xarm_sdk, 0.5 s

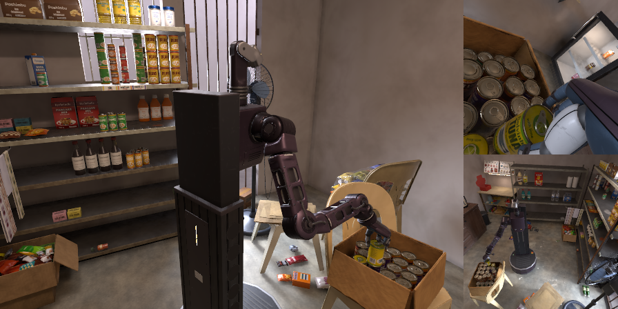R 334 -451 713, 0 0 -100, 56 -83 1, 30, tips 14 10 105, 14 68 105, 5 37 54, -8 33 49, -18 33 44. Base. Camera -660 -687 1348, 67 68 -30, 71 -70 -1
arm.set_servo_cartesian([333.7, -450.6, 712.9, 179.6, 0.0, 34.2])
arm.set_gripper_position(312)
arm.move_thumb(13.6, 10.2, 104.6)
arm.move_index(13.7, 68.1, 105.4)
arm.move_middle(5.4, 36.7, 53.8)
arm.move_ring(-8.2, 33.0, 49.1)
arm.move_little(-18.0, 33.0, 44.2)
base.move(0.0, 0.0, 0.0)

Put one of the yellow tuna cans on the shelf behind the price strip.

arm.set_servo_cartesian([332.6, -460.8, 713.2, 180.2, 0.0, 44.3])
arm.set_gripper_position(156)
arm.move_thumb(15.4, 41.6, 96.4)
arm.move_index(16.3, 37.7, 97.2)
arm.move_middle(5.4, 37.7, 52.9)
arm.move_ring(-8.2, 34.0, 48.1)
arm.move_little(-18.2, 34.9, 42.4)
base.move(0.0, -0.1, 0.0)
